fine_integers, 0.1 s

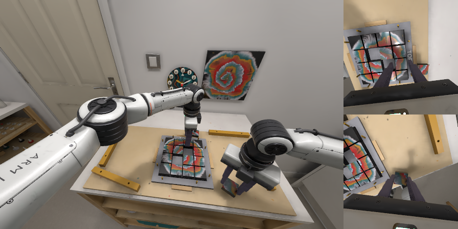R 325 -215 918, 0 0 -100, -63 -78 0, 45. L 543 -80 910, 0 1 -100, 100 -8 0, 55. Base. Head 0 38. Camera 156 -1 1369, 79 0 -61, 0 -100 0
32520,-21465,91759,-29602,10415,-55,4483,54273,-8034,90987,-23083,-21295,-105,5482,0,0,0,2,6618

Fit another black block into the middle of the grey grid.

34029,-20265,92759,-28202,13837,68,3695,54173,-4335,91587,-21438,-22943,-104,3782,-1,-2,5,-19,6625
